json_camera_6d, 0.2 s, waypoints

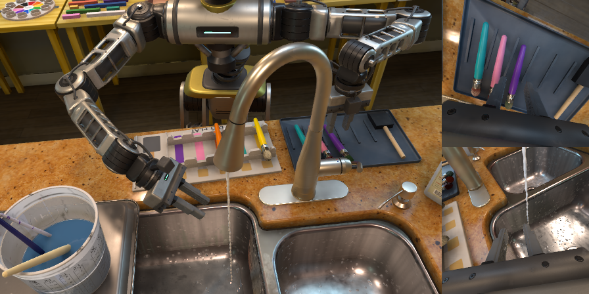R -45 135 820, 79 55 26, -24 68 -70, 30. L 307 -55 954, 3 71 71, 97 -18 14, 34. Base. Camera 1626, -4 -71 -71
{"right": {"position": [-0.045, 0.135, 0.820], "rotation": [0.558, -0.491, -0.670, -0.243, 0.675, -0.697], "gripper": 0.030}, "left": {"position": [0.307, -0.055, 0.954], "rotation": [-0.232, -0.683, 0.692, 0.972, -0.185, 0.143], "gripper": 0.034}, "base": [0.000, 0.000, 0.000]}

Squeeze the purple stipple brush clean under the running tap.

{"right": {"position": [-0.045, 0.135, 0.820], "rotation": [0.558, -0.492, -0.668, -0.241, 0.675, -0.698], "gripper": 0.030}, "left": {"position": [0.315, -0.050, 0.958], "rotation": [-0.232, -0.682, 0.693, 0.972, -0.188, 0.140], "gripper": 0.034}, "base": [0.000, 0.000, 0.000]}
